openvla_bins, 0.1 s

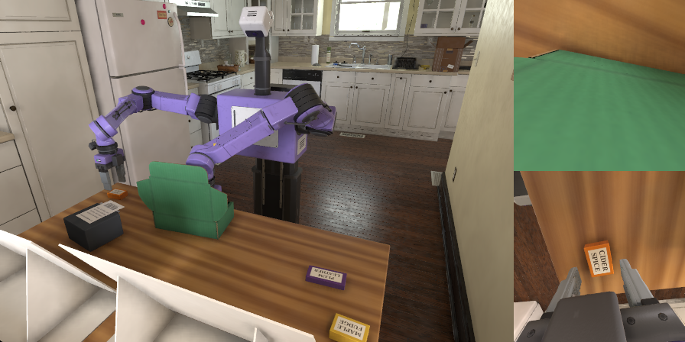R -528 44 1205, 2 92 40, -35 38 -85, 61. L -159 159 1033, 1 91 41, -96 -11 27, 63. Base. Camera 582, -1 -91 -41

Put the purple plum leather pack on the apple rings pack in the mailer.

128 128 128 128 128 128 166 128 126 127 128 128 128 186 128 128 128
